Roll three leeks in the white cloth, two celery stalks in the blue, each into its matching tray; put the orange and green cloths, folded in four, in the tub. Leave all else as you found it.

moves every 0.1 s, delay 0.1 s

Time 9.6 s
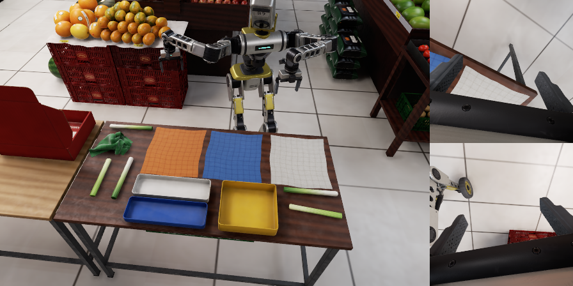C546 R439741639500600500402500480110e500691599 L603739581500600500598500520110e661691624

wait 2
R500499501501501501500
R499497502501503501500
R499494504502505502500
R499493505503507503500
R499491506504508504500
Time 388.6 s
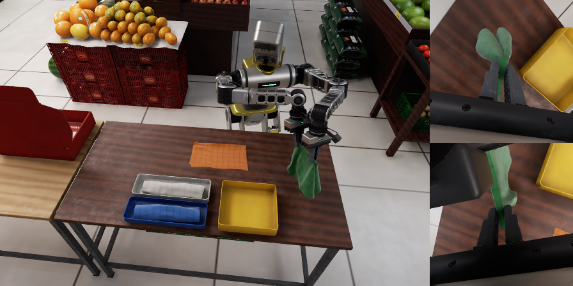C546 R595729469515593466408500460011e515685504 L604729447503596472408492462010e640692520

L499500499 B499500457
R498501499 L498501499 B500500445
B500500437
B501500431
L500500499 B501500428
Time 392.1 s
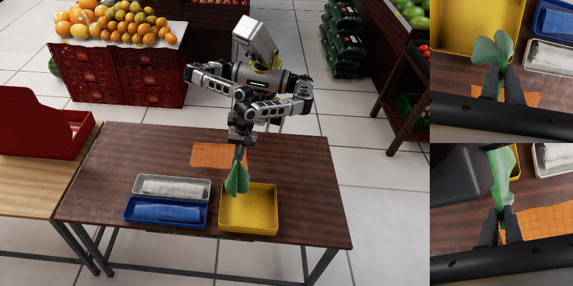C546 R530729473496593463401500510011e479685541 L528729449489596474401492512010e596692495

hold
hold
hold
hold
hold
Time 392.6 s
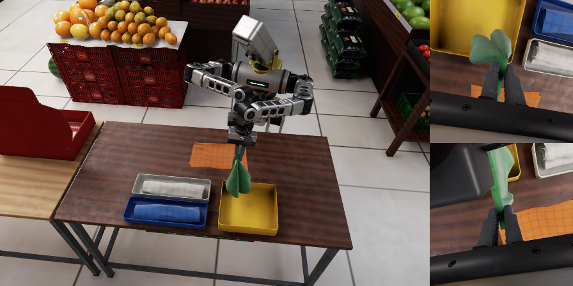C546 R530729473496593463401500510011e479685541 L528729449489596474401492512010e596692495

hold
hold
hold
hold
hold
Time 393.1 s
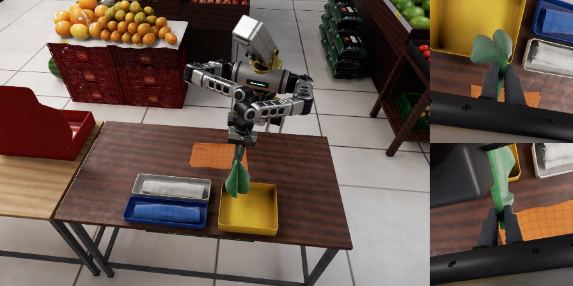C546 R530729473496593463401500510011e479685541 L528729449489596474401492512010e596692495

hold
hold
hold
hold
hold
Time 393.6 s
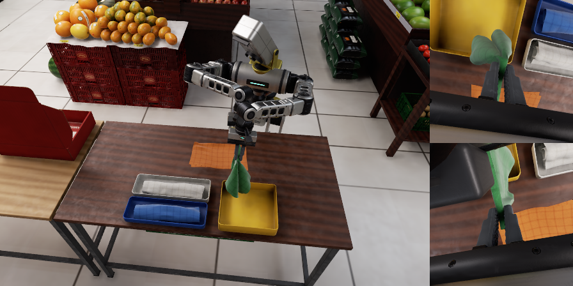C546 R530729473496593463401500510011e479685541 L528729449489596474401492512010e596692495

hold
hold
hold
hold
R501500499 L501500499
R504500494499500499500 L504500494499500500500
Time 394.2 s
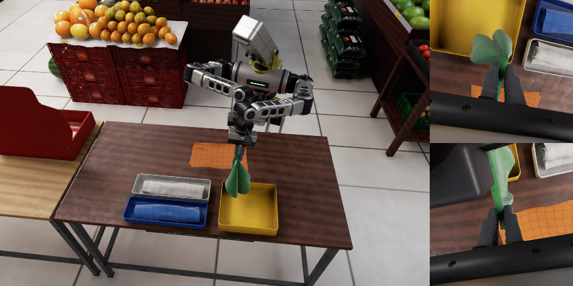C546 R530729473496593463401500510011e479685541 L528729449489596474401492512010e596692495

R508500488498499498500 L508500488498500501500
R513501482497498498500 L513501482497500501500
R516501478497499497500 L515501479497501501500
R516501477497499496500 L516501477497501502500
R516501477496498496500 L516501477496500502500
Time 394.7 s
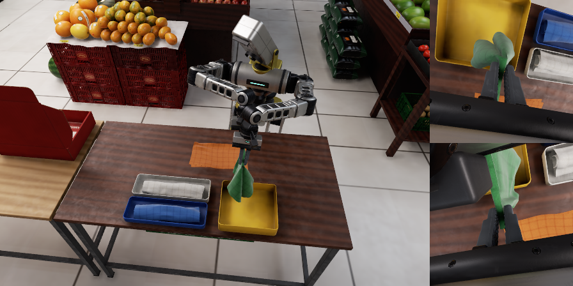C546 R536729465500592460400503509011e485687538 L533729442488595471401491513010e600693494

R516501477496498497500 L517502477496500502500
R517502477496498497500 L517502478496501501500
R517503477496498496500 L517502478496501501500
R516503478496498496500 L516503478496500501500
R515506478496498496500 L515506477
